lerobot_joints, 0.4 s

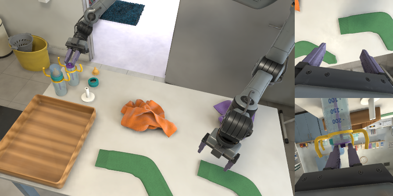R joints -2 48 -17 53 -17 43 31, 478 -519 147, 85 42 -31, -44 90 0, 24. L joints 7 1 2 93 7 -101 -8, 473 275 184, 0 0 -100, 0 100 0, 94. Torso joints 666. Base. Camera 957 283 926, -54 -36 -76, -63 77 9
{"right_j1.pos": -2.1, "right_j2.pos": 48.3, "right_j3.pos": -17.0, "right_j4.pos": 52.9, "right_j5.pos": -17.2, "right_j6.pos": 43.5, "right_j7.pos": 31.1, "right_grip.pos": 26, "left_j1.pos": 7.2, "left_j2.pos": 1.4, "left_j3.pos": 1.5, "left_j4.pos": 93.5, "left_j5.pos": 6.6, "left_j6.pos": -100.8, "left_j7.pos": -8.2, "left_grip.pos": 100, "t1.pos": 665.9, "forward.pos": 0.0, "left.pos": 0.0, "turn_left.pos": 0.0}

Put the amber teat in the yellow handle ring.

{"right_j1.pos": -7.2, "right_j2.pos": 56.5, "right_j3.pos": -16.5, "right_j4.pos": 64.5, "right_j5.pos": -19.9, "right_j6.pos": 36.1, "right_j7.pos": 31.0, "right_grip.pos": 47, "left_j1.pos": 7.2, "left_j2.pos": 1.4, "left_j3.pos": 1.5, "left_j4.pos": 93.5, "left_j5.pos": 6.6, "left_j6.pos": -100.8, "left_j7.pos": -8.2, "left_grip.pos": 100, "t1.pos": 666.0, "forward.pos": 0.0, "left.pos": 0.1, "turn_left.pos": 0.0}
